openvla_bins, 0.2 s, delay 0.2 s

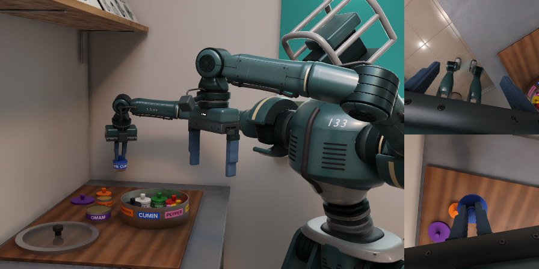R -307 82 1698, -11 92 39, 95 -3 33, 14. L 20 63 944, -3 99 15, -61 -14 78, 110. Base. Camera 1361, 3 -99 -15

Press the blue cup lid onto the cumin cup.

143 134 93 128 127 128 0 128 128 128 128 128 128 255 128 128 128
